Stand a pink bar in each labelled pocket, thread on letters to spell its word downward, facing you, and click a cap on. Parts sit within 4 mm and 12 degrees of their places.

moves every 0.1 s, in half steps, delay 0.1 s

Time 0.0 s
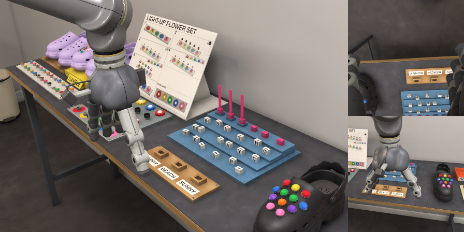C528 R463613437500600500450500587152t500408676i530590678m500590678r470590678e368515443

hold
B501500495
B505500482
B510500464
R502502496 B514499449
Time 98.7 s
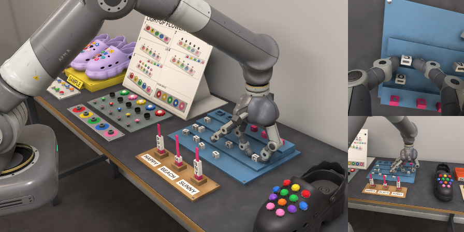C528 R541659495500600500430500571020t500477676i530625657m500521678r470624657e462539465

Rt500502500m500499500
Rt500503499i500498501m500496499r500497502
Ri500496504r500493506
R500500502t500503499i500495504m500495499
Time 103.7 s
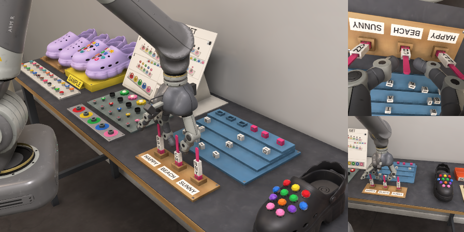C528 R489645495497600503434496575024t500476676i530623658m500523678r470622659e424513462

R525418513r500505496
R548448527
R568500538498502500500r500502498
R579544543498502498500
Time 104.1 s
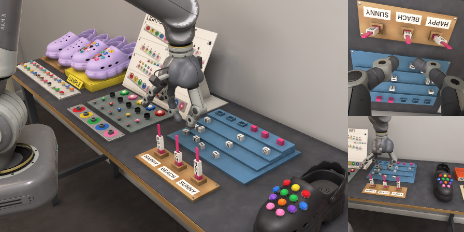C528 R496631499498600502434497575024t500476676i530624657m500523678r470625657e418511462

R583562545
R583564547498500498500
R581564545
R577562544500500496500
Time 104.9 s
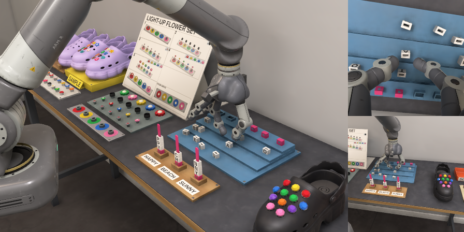C528 R526653515499600500434500575024t500476676i530624657m500523678r470624657e453531472

hold
hold
R502508498
R502514500
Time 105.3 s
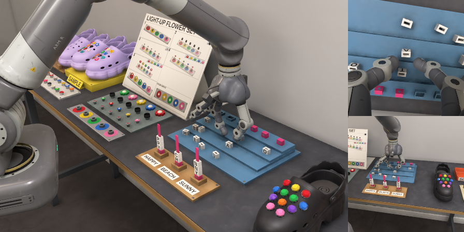C528 R526653515500600500434500575024t500476676i530624657m500523678r470624657e454532473

R500522500
R500528500
R500524500
R500514500
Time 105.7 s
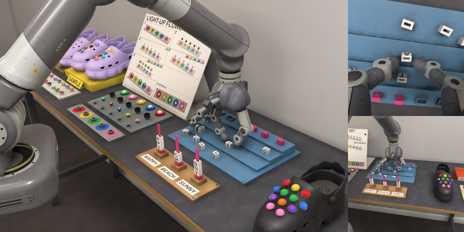C528 R526658515500600500434500575024t500476676i530624657m500523678r470624657e456534473

R498506500
hold
hold
Rt500505500m500494500
hold
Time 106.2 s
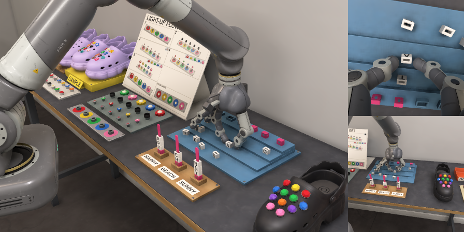C528 R526659515500600500434500575024t500476676i530624657m500522678r470624657e456534473

Rt500505500m500494500
Rt500502500m500497499
Rt500503499i500497503m500495498r500496504
Ri500495504r500493506
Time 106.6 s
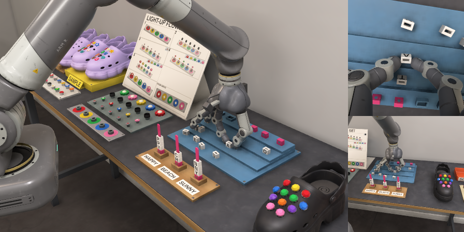C528 R526659515500600500434500575015t500479676i530624657m500518678r470624657e456534473

R498494498t500504499i500494505m500495498
R496478498500502500500i500493505
R481460489i500495504r500496503
R454450475500502500500i500495504r500496503
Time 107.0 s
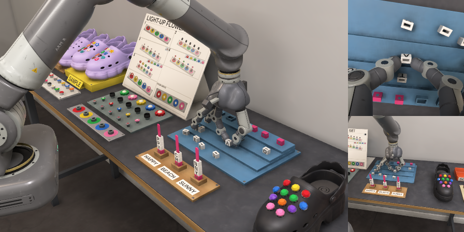C528 R526656515500600500435500576014t500480676i530617663m500517678r470618663e455533473

R434448464500504500500
R425448458500504500500i500495503r500497502
R423450456500506502500
R423450456500506502500
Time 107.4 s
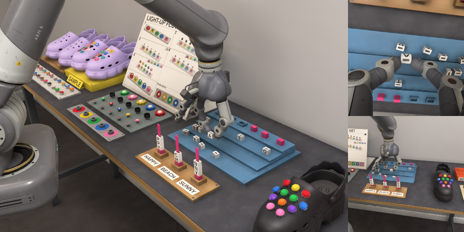C528 R511645507501600500437500578014t500480676i530611667m500517678r470613666e441522468

R424450460500504502500i500500501r500498501
R424450462498504502500
R436458466
R454470475
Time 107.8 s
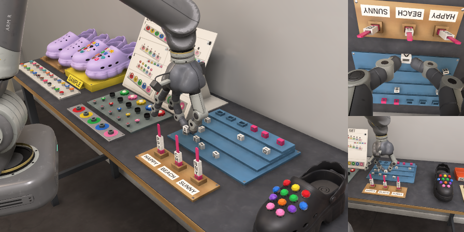C528 R495634498501600500440501580014t500480676i530611668m500518678r470611668e421512463

R475484483
R490494493
hold
hold
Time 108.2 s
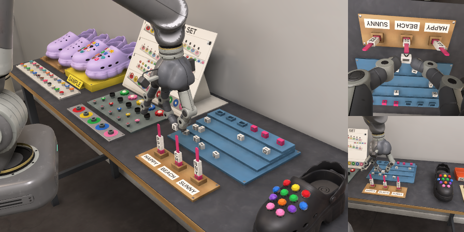C528 R490631495501600500440500580014t500480676i530611668m500518678r470611668e412510462

R500508502
R500518502498502500500
R500522502
R500520500
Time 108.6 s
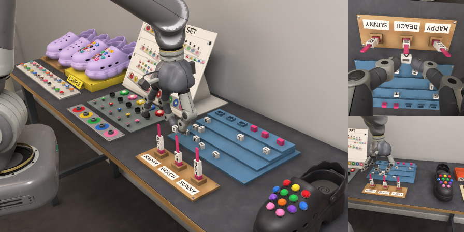C528 R490633495500600499441501580014t500480676i530611668m500518678r470611668e414510462

R500516498
R500516498
R502528500
R500540500
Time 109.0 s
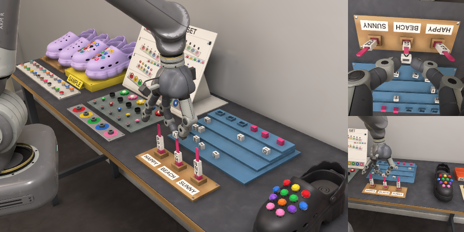C528 R490637495500600499441501580014t500480676i530611668m500518678r470611668e416511462

R500546500
R500544500
R500532500
R500518500
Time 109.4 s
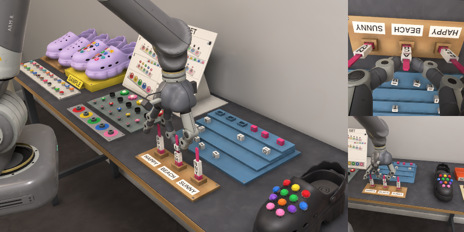C528 R490647495500600499441501580014t500480676i530611668m500518678r470611668e423513463

hold
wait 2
Rt500502499m500498499
Rt500501500m500499500
Rt500498500m500501500
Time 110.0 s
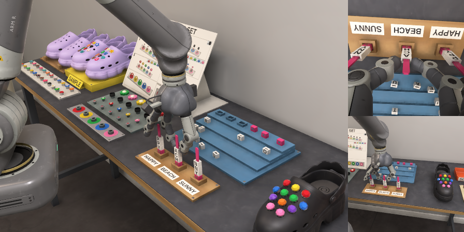C528 R490648495500600499441501580015t500480676i530611668m500518678r470611668e424513463

Rt500497500m500503500
Rt500496500
hold
Rt500499500i500507495r500507495
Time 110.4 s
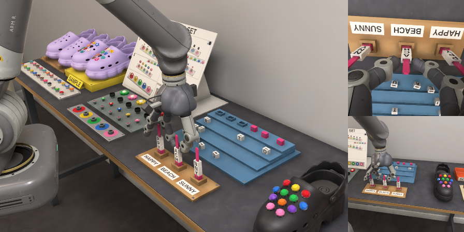C528 R490648495500600499441501580020t500477676i530611668m500520678r470611668e424513463

Ri500510492r500510493
R500492500i500510492r500510492
R500476500i500507494r500507494
R500452500i500505496
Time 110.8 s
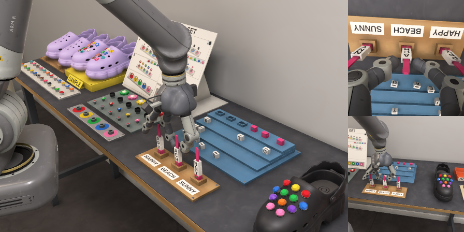C528 R490648495500600499441501580022t500476676i530619661m500521678r470620661e424513463

R500428502500502500500r500503498
R505432516
R516462541500502502500r500501499
R526502563500502502500
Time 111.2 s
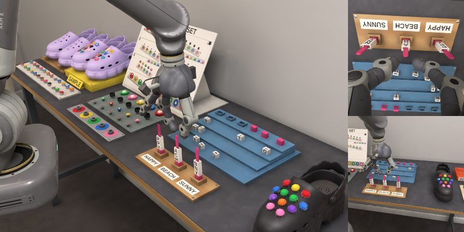C528 R490635497501600499441501581022t500476676i530625657m500521678r470625657e416510463

R530538572500502500500
R528554572502502500500r500503497
R528558572502502500500
R528560572
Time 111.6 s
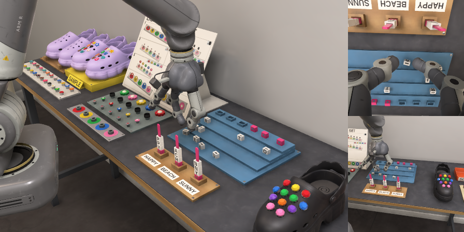C528 R497642513499600500443500582022t500476676i530624657m500521678r470621660e432517469

R526558571502502498500
R522548559
R516534541r500504496
R509520523
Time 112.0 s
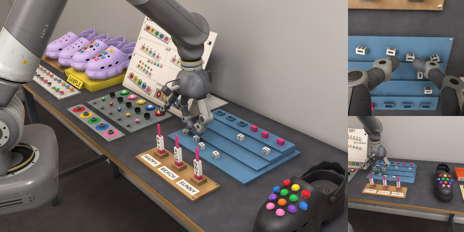C528 R502652526499600499444500583022t500476676i530624657m500521678r470622660e442523476

R505508510
Rr500503497
hold
hold
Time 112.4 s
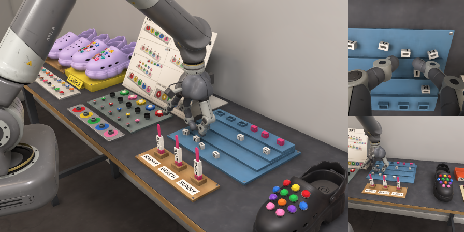C528 R503655530500600500444500583022t500476676i530624657m500521678r470622660e444526478

R500506500
R500514500500502500500r500503497
R500524500
R500526500
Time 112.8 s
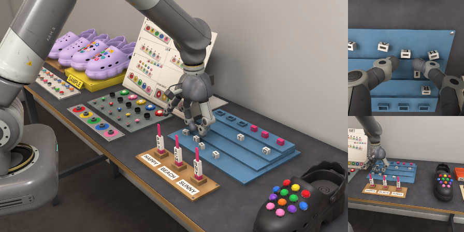C528 R503656530500600500444500583022t500476676i530624657m500521678r470621660e445526478

R500522500r500503497
R500516500
Rm500501500r500503497
Rr500503497
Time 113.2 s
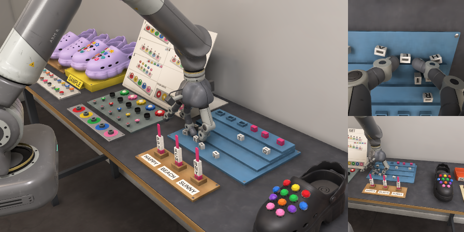C528 R503660530500600500444500583021t500476676i530624657m500520677r470619662e447528479

R502504500m500502501r500503497
Rr500503497
Rt500505500m500498501r500507494
Rm500497501r500508493
Rt500505500m500496501
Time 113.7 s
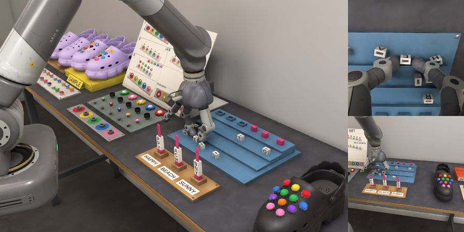C528 R503661529500600500444500583020t500477676i530624657m500520678r470617663e447528479

Rt500502499m500498499
R502500502t500503499i500497502m500495498r500501499
R502486500i500495504r500498501
R502468496t500504499i500495504r500497502
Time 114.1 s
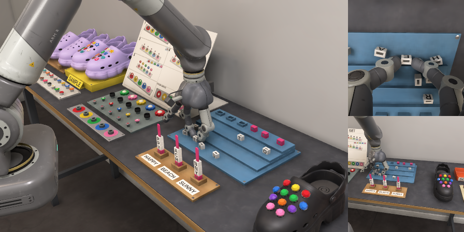C528 R503661529500600500444500583016t500480676i530623658m500519678r470621660e447528479

R493446478i500492506r500498501
R484432461500498500500
R474434439i500493505r500503497
R470444426
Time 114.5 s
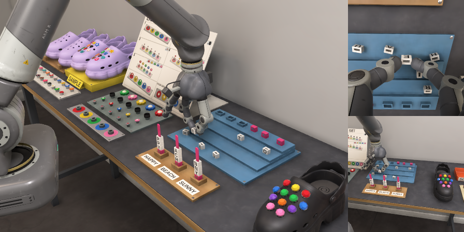C528 R501650525501600500444500583014t500481676i530615665m500518678r470612667e440522474

R469450420500498502500
R469452420
R469452422
R470454428
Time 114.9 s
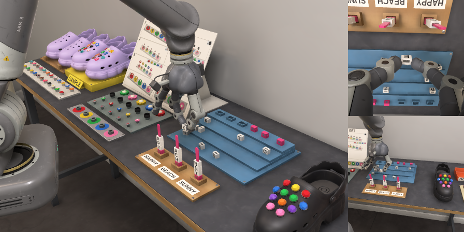C528 R494637506501600501443500582014t500481676i530611667m500518678r470611668e421512464

R477466443
R486478461
R495490482
hold
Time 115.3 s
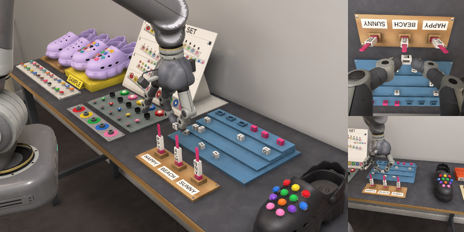C528 R490631495500600501443499582014t500481676i530611667m500518678r470611668e412509461

R500500500498498500500
hold
R500502500500500500500
R502510498
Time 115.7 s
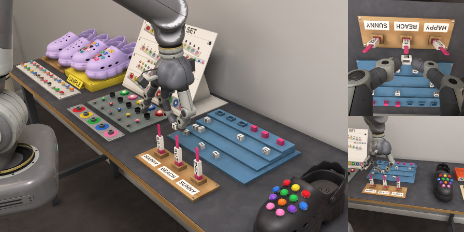C528 R489631495500600500442500582014t500481676i530611667m500518678r470611668e412509462

R502518498502500502500
R500520500
R500520500500500502500
R500518500
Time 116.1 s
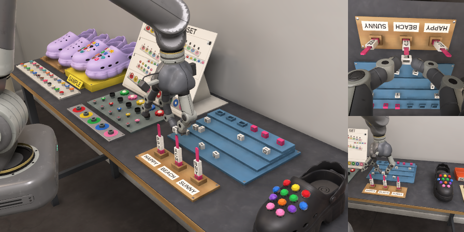C528 R490634495499600501442499582014t500481676i530611667m500518678r470611668e414510461

R500518500
R500534500
R500548500
R500540500
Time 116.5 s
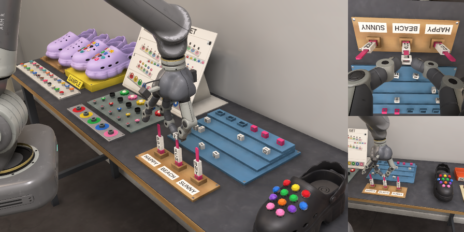C528 R490639495499600501442498582014t500481676i530611667m500518678r470611668e418511462

R500522500
hold
hold
hold
